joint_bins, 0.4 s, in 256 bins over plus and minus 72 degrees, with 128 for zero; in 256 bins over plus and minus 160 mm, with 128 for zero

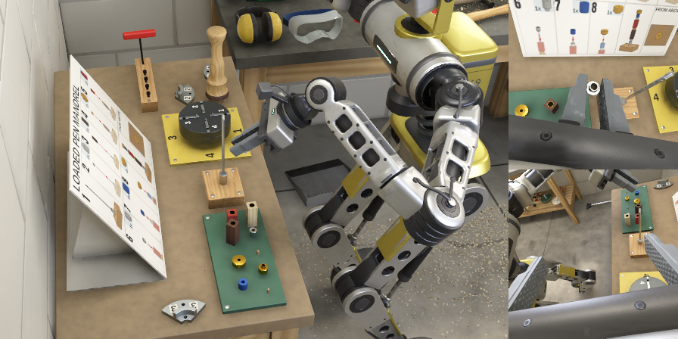R joints 103 44 -58 79 -40 93 -33, 418 -126 391, -14 83 -54, 99 9 -11, 110. L joints 78 57 -53 122 -113 78 39, 498 179 216, 70 -28 -66, -37 -93 0, 15. Torso joints 346. Base. Camera 819 1247 1146, -24 -71 -66, -96 29 3

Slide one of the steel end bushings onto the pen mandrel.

128 128 128 128 128 128 128 255 144 94 117 122 109 159 164 0 128 128 128 128
